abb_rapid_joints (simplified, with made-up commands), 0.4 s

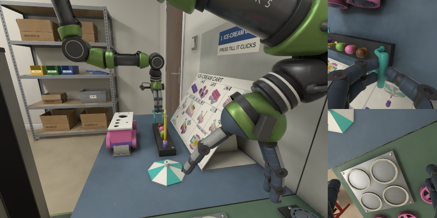R joints 15 47 18 3 -115 5, 553 -342 119, -17 5 -98, 93 -33 -18, 126, tips 0 -75 146, 12 74 147, -12 74 147. L joints 1 5 85 -11 -89 -91, 494 180 94, 0 -49 -87, 1 87 -49, 8, tips 0 12 145, 12 -13 147, -12 -13 146. Torso joints 794. Base. Camera 399 -541 313, 17 94 -29, 99 -17 1
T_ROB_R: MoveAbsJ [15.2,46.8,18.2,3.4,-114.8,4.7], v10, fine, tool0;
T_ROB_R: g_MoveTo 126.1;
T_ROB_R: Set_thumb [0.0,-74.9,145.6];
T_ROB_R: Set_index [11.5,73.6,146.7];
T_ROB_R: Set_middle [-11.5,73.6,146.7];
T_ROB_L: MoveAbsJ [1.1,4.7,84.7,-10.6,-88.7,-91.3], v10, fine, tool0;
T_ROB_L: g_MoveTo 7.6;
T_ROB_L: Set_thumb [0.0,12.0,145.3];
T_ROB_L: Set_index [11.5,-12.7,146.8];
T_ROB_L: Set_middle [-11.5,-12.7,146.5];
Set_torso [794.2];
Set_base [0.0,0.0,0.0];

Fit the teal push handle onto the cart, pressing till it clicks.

T_ROB_R: MoveAbsJ [15.2,46.4,18.9,3.4,-115.1,4.7], v10, fine, tool0;
T_ROB_L: MoveAbsJ [0.2,-0.2,99.2,-10.8,-98.4,-91.8], v150, fine, tool0;
T_ROB_L: g_MoveTo 0.0;
T_ROB_L: Set_thumb [0.0,-3.7,138.2];
T_ROB_L: Set_index [11.5,0.7,141.3];
T_ROB_L: Set_middle [-11.5,-0.3,141.9];
Set_base [0.1,0.0,0.0];
